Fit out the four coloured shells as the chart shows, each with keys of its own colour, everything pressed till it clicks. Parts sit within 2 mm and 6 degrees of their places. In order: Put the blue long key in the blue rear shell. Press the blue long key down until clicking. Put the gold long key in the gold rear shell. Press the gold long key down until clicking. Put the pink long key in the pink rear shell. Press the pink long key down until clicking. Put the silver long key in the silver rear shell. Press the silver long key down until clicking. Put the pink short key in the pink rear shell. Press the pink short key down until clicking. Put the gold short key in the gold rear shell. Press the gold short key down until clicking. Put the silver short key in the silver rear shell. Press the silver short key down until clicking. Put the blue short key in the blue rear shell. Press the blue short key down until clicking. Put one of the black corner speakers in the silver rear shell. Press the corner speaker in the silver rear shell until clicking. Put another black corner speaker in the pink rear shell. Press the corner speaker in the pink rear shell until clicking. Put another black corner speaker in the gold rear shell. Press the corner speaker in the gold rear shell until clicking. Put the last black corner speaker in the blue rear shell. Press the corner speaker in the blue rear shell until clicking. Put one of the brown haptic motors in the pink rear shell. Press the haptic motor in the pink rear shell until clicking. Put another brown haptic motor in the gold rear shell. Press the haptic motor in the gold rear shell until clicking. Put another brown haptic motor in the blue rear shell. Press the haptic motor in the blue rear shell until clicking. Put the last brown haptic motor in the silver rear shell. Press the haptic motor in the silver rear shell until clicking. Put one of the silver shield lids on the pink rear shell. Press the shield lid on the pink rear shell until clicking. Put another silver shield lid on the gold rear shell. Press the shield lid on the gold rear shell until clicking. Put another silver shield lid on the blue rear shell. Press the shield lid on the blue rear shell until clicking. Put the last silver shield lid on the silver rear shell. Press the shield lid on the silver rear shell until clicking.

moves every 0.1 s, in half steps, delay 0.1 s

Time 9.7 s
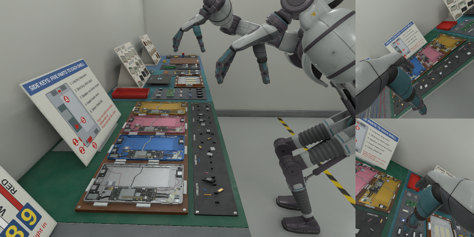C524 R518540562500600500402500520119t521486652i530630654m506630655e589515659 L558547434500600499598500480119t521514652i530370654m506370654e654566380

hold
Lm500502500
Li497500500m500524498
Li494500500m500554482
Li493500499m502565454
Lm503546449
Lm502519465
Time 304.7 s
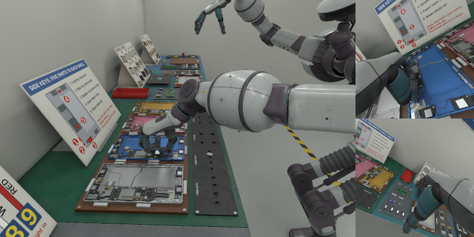C524 R549521594501600500400501510119t521486652i530630654m506630655e653530645 L487608421494600503600505505002t524459633i527429635m509445581e592535333

Lt501497498i501502499
L502502500t500499500i500501500
Lt500501500i500499500
hold
Lt500502500i500499500
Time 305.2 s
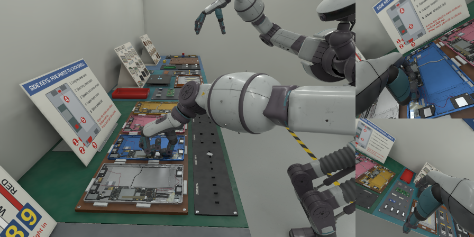C524 R549521594501600500400501510119t521486652i530630654m506630655e653530645 L487610421494600503600505504002t524459633i527428636m509445581e592535333

Lt500504500i499495500m500501505
Lt500502500i499495500m500500507
Lt501500500m500501509
Lt500499500m500500506
hold
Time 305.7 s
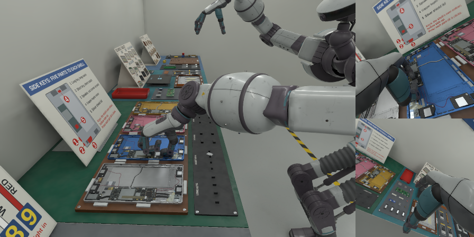C524 R549521594501600500400501510119t521486652i530630654m506630655e653530645 L487610421494600503600505504007t524462633i526423635m509446588e592535333

Lm500500502
hold
hold
L500494500502500512500
L500488500501500524500
L486492502502500518500e506506494
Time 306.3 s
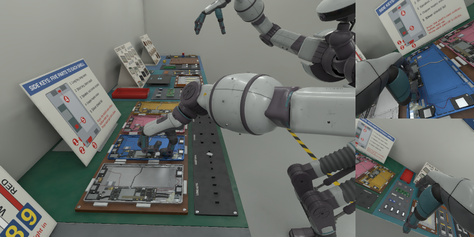C524 R549521594501600500400501510119t521486652i530630654m506630655e653530645 L486609421489599504599511504006t524461633i526423635m509446592e593536333

L470496505e488500510
L472500505500500502500e486498512
L488506502e494500506
L498506500
L502510498
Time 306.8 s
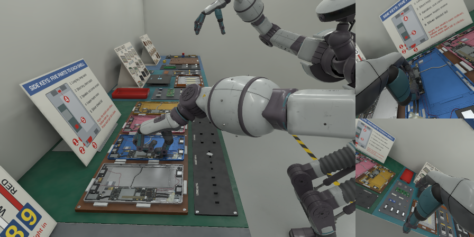C524 R549521594501600500400501510119t521486652i530630654m506630655e653530645 L481608422483599504599516504006t524461633i526423635m509446592e592537333

L502514498
L500518498
L498520498t500502502
L498522498
Lt500503503
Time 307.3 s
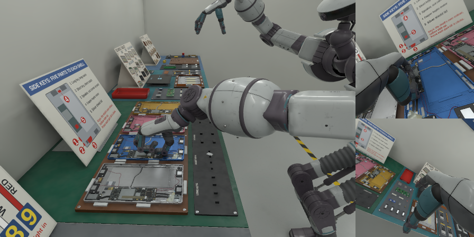C524 R549521594500600500400500510119t521486652i530630654m506630655e653530645 L482609422483598504599517504004t524459631i526423635m509446592e592537333

Lt500504504
hold
Lt500505505
L498516498
L498504498t500506505
L502488498500502500500t501508505i500498500
L520474498500506500500t501508504
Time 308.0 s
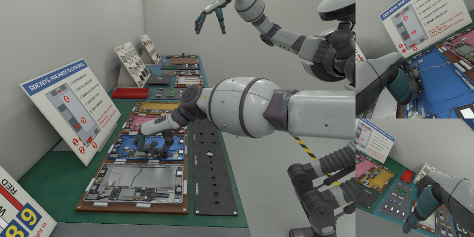C524 R549521594500600500400500510119t521486652i530630654m506630655e654530645 L482609422483599504599516504004t524459633i526423635m509446592e592537333

L544466499502512498500t500506502e533484475
L574472498502522494500t500499498e551484461
L596484496502532492500t500496497e567490452
L606496496502534490500
L608500497504534488500
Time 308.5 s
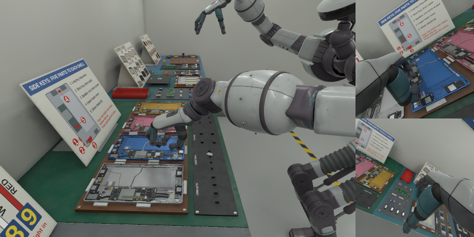C524 R549521594501600500400501510119t521486652i530630654m506630655e654530645 L496603421488599507599513489011t525465635i526421636m509446592e603535325

L610506497502534488500
L608506499502536488500
L598512500500536488500e559506469
L582520500500532488500e547506477
L556528499500524490500e526504487
